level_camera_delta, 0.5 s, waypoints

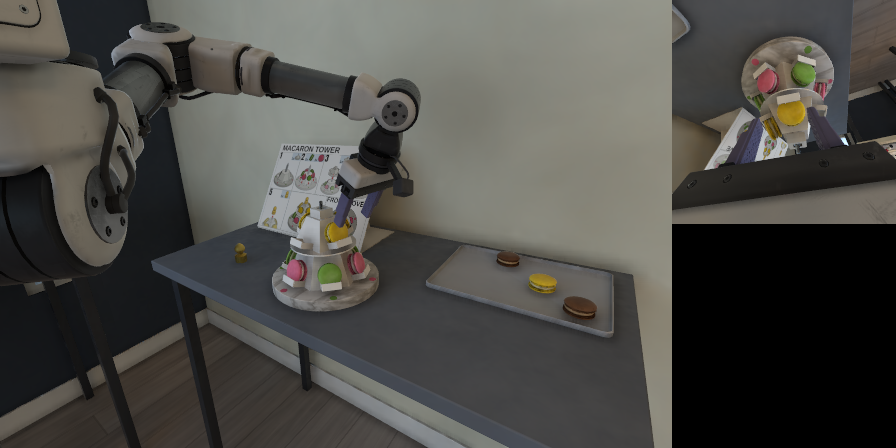R 26 198 624, -30 88 38, -76 2 -65, 62. Base. Camera 1225, -2 32 95, 100 5 0

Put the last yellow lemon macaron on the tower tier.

R681545487475471445500 B500500500
